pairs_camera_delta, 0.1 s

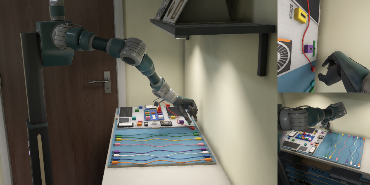R 272 139 1714, 44 82 -37, 78 -14 61, 13, tips 15 27 124, 15 67 125, 6 43 74, -10 41 65, -21 39 60. Camera 593, -3 -97 -23

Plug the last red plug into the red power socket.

position x=+1 y=+5 z=-2 rotation rx=+0.2 ry=+0.0 rz=-0.1 grip=+1 thumb thumb_x=+0 thumb_y=+0 thumb_z=+0 index index_x=+1 index_y=+0 index_z=+0 middle middle_x=+0 middle_y=+0 middle_z=-1 ring ring_x=+0 ring_y=+0 ring_z=+0 little little_x=+0 little_y=+0 little_z=-1
